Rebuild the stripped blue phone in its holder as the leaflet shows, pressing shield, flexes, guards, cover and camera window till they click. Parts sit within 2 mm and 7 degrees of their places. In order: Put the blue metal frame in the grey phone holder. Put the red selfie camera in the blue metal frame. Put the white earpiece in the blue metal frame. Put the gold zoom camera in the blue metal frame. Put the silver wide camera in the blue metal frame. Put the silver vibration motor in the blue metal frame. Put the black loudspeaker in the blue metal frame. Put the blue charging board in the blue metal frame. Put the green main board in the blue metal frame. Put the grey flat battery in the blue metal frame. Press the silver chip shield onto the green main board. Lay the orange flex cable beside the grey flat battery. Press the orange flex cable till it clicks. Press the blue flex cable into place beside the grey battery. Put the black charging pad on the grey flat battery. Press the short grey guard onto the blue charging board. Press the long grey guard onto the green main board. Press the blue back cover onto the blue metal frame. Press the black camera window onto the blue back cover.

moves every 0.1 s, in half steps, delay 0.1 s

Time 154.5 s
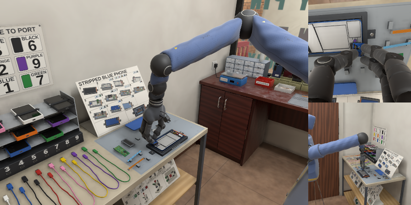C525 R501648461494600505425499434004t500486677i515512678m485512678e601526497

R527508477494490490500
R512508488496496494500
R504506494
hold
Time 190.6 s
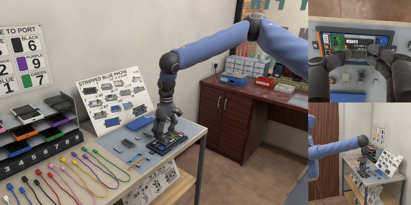C525 R513648471499600500431500427030t500473677i515525678m485525678e612529503

R474494555513508515500t500508497i500493498m500493498e516500505
R467498565517508517500t500503500i500496500m500496500e514502505
R465498567519508519500t500504500i500495500m500495500e514506507
R465500565517508519500e514512509
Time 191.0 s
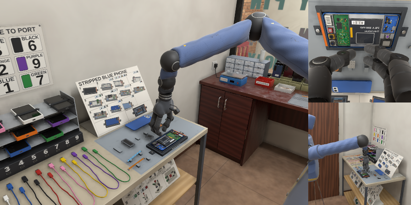C525 R506648483489599510427499431015t500481676i515518678m485518678e615529504

R470504561517506517500t500505498i500495498m500495498
R480510543514504513500t500516493i500487495m500487495
R487512525510504508500t500503499i500497499m500498499
R494510510t500507498i500494499m500495499
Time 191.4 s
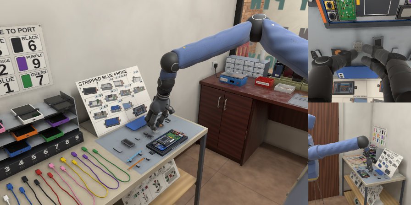C525 R500650495480596520424498435000t500491672i515509675m485510675e616532505

R498506500t500491504i500507503m500506503
hold
Rt500493503
hold
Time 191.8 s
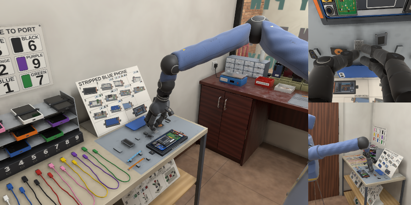C525 R500651496479595522424498435007t500485675i515514677m485514677e616533505

Rt500499501
R500500496
R502506492500498496500
R507512486502498494500
R504512488502500494500
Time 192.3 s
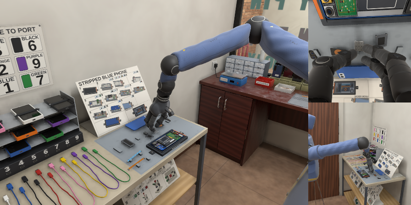C525 R500652495480596522425500434009t500483677i515515678m485515678e615533505

R502510494
R500508498500500500500
R500506498
hold
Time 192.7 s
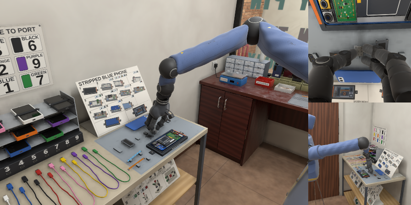C525 R501655495482596523424501434009t500483677i515515678m485515678e614534505

hold
R500502498
Ri500501501
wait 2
Rt500505500i500497501m500496500
hold
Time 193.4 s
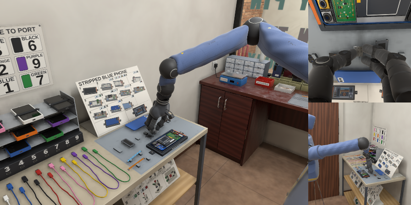C525 R501655495482596522424501434008t500484677i515514677m485514678e614534505

Rt500505500i500496501m500496500
Rt500505500i500495500m500496500
Rt500504500i500495500m500496500
Rt500502499i500498499m500499500
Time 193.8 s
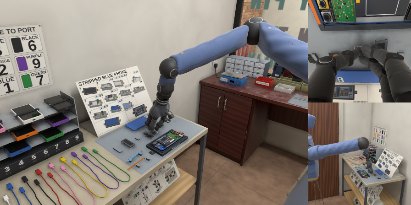C525 R501655494482596522424501434000t500488678i515513679m485509678e614534505

Rt500504497i500497498m500499499
hold
hold
R500496498
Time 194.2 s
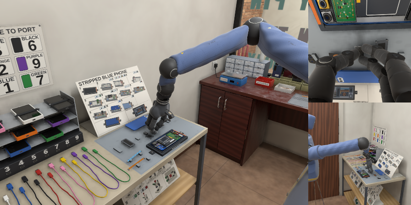C525 R501655495482596522424501434000t500489676i515514678m485508677e614534505

R502488496
R510478492498498498500t500503499i500496499m500501500e506486496
R521468485492496494500t500502499
R539468474486494487500
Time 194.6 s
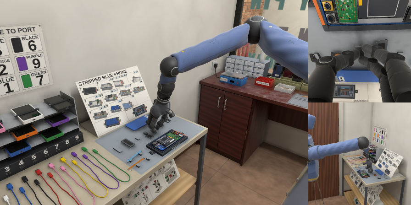C525 R503651493483597520425501433000t500489676i515514678m485508677e616531505

R555476464481492483500
R562488460477492481500
R560498462479492481500e516500505
R545504470483494483500
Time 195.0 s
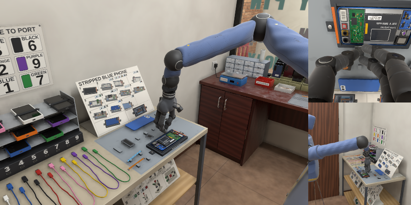C525 R516649486495600505430500429000t500489676i515514678m485509677e621530506

R527502479488496490500t500503499
R512502488
R504498494498498498500t500502499
R500498496
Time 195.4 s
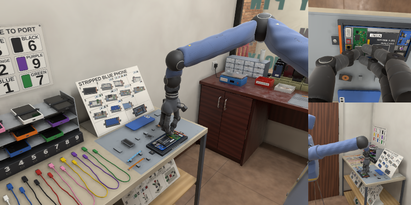C525 R520650483499600500431499428000t500489676i515514678m485509677e622530506

R500498498500500498500
hold
R500502498500502500500
R502506496500504500500
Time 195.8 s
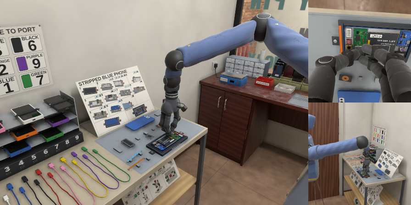C525 R520650483500600500431500428000t500489676i515514678m485509677e621530506

R502506496
R500502498
R500500498
R500500498
